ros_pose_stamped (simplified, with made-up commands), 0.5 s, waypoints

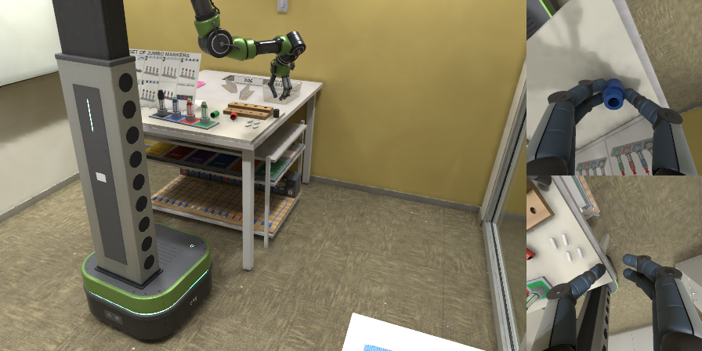R 483 -404 937, 0 0 -100, -25 -97 0, 24, tips 0 -21 145, 12 20 147, -12 20 147. L 371 470 789, 0 0 -100, 52 86 0, 24, tips 0 22 145, 12 -19 147, -12 -20 146. Base. Camera -1124 -1146 1437, 80 40 -45, 46 -89 2
right_pose: {position: {x: 0.4828, y: -0.4040, z: 0.9373}, orientation: {x: 0.992, y: -0.126, z: -0.001, w: 0.002}}
right_gripper: {position: 0.0237}
right_thumb: {thumb_x: 0.0000, thumb_y: -0.0208, thumb_z: 0.1452}
right_index: {index_x: 0.0115, index_y: 0.0201, index_z: 0.1468}
right_middle: {middle_x: -0.0115, middle_y: 0.0198, middle_z: 0.1469}
left_pose: {position: {x: 0.3708, y: 0.4704, z: 0.7888}, orientation: {x: 0.269, y: 0.963, z: 0.000, w: 0.000}}
left_gripper: {position: 0.0242}
left_thumb: {thumb_x: 0.0000, thumb_y: 0.0219, thumb_z: 0.1454}
left_index: {index_x: 0.0115, index_y: -0.0190, index_z: 0.1470}
left_middle: {middle_x: -0.0115, middle_y: -0.0199, middle_z: 0.1462}
base: {forward: 0.0000, left: 0.0000, turn_left: 0.000}

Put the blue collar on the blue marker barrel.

right_pose: {position: {x: 0.4829, y: -0.4041, z: 0.9373}, orientation: {x: 0.992, y: -0.126, z: -0.001, w: 0.002}}
right_gripper: {position: 0.0235}
right_thumb: {thumb_x: 0.0000, thumb_y: -0.0211, thumb_z: 0.1453}
right_index: {index_x: 0.0115, index_y: 0.0199, index_z: 0.1461}
right_middle: {middle_x: -0.0115, middle_y: 0.0197, middle_z: 0.1469}
left_pose: {position: {x: 0.3711, y: 0.4635, z: 0.8220}, orientation: {x: 0.256, y: 0.967, z: 0.000, w: 0.000}}
left_gripper: {position: 0.0081}
left_thumb: {thumb_x: 0.0000, thumb_y: 0.0154, thumb_z: 0.1435}
left_index: {index_x: 0.0115, index_y: -0.0137, index_z: 0.1448}
left_middle: {middle_x: -0.0115, middle_y: -0.0162, middle_z: 0.1455}
base: {forward: 0.0000, left: 0.0001, turn_left: 0.000}
